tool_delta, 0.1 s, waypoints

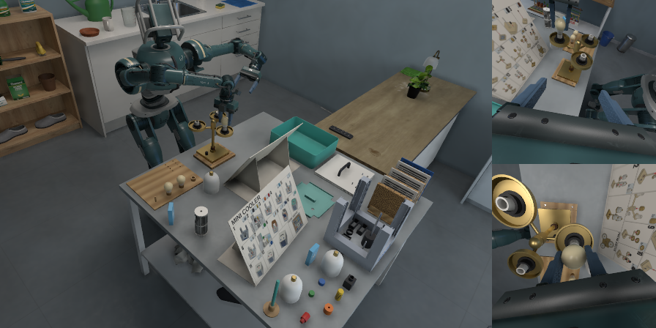R -34 927 1456, -2 100 1, 90 2 -45, 40. L 48 884 1743, -44 57 -69, -84 0 53, 99. Base. Camera 1193, 5 63 77, 100 -8 0

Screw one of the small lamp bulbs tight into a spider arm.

R500500501501500500511 L500500500500499500500 B500500500
